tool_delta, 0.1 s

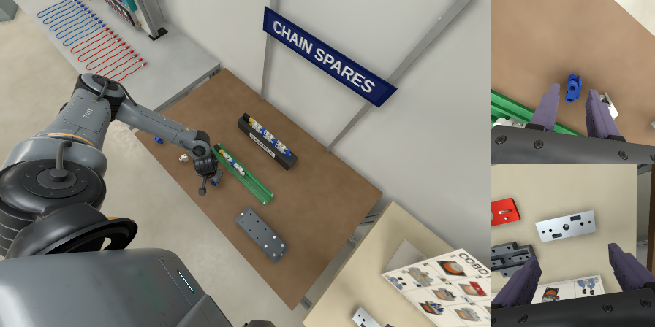R 464 735 -288, 0 100 0, -68 0 73, 94. L -146 865 258, 0 100 0, -93 0 37, 38. Base. Head 47 69. Camera 921, 0 93 36, 100 0 0

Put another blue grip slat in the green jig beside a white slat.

R500500500 L499500511500500500500 B500500500
